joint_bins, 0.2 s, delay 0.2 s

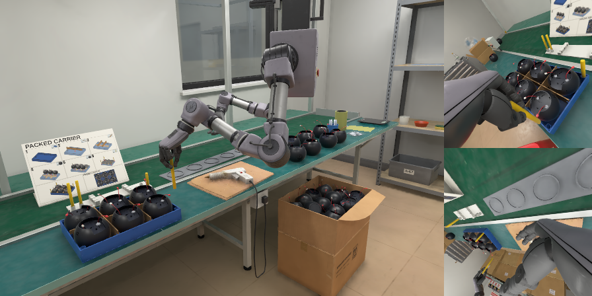R joints 16 25 95 90 -100 107, 476 -183 247, -6 98 18, 0 18 -98, 88, tips 15 -5 124, 25 98 125, 5 98 126, -15 98 122, -38 95 107. L joints -10 36 129 6 -93 56, 399 434 232, 0 0 -100, -76 -64 0, 4, tips 14 -35 124, 21 -55 126, 5 -52 125, -12 -43 56, -28 -41 51. Torso joints 540. Base. Camera -123 1345 605, 32 -90 -29, -95 -32 -4

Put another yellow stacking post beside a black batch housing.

128 128 128 128 128 128 234 128 128 128 128 128 128 128 128 128 128 128 128 128 128 128 127 123 124 123 133 125 0 128 128 128 128 128 128 128 128 128 128 128 128 128 128 128 128 128 128 128
